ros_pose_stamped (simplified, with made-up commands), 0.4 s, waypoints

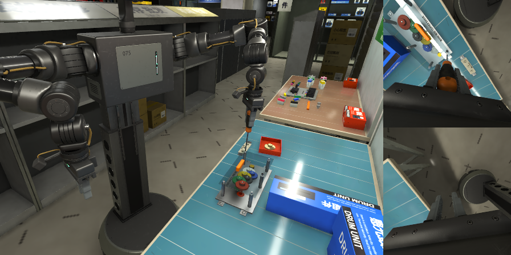R 391 -390 181, 0 0 -100, -100 0 0, 24. L 506 288 233, 0 -1 -100, -81 58 -1, 32. Base. Camera 979 -535 661, -64 63 -45, 70 72 2
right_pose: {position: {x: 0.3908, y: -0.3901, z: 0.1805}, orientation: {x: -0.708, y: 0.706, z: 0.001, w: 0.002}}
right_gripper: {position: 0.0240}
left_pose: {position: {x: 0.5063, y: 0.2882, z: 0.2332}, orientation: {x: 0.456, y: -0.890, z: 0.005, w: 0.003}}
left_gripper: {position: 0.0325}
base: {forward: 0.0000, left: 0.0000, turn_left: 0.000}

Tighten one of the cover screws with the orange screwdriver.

right_pose: {position: {x: 0.3907, y: -0.3901, z: 0.1805}, orientation: {x: -0.708, y: 0.706, z: 0.001, w: 0.002}}
left_pose: {position: {x: 0.5062, y: 0.2877, z: 0.2331}, orientation: {x: 0.817, y: -0.577, z: 0.005, w: 0.004}}
left_gripper: {position: 0.0013}
